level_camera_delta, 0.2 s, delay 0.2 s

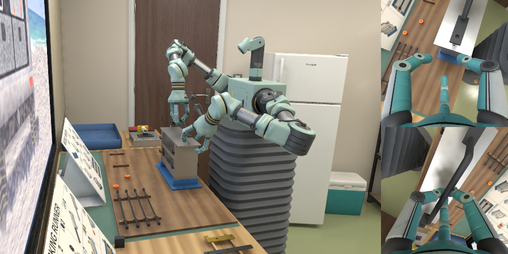R -39 339 1485, 6 99 -13, -96 2 -29, 0, tips 0 -7 145, 5 2 146, -5 2 145. L 28 371 1280, -40 75 52, 46 -33 83, 56, tips 0 36 146, 31 -18 146, -31 -18 147. Base. Camera 611, 1 23 97, 100 -4 0

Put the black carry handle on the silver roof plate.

R500506500499500500535t500524483i468482470m530483472 L500500500500500500501t500500500i500500500m500500500 B500500500
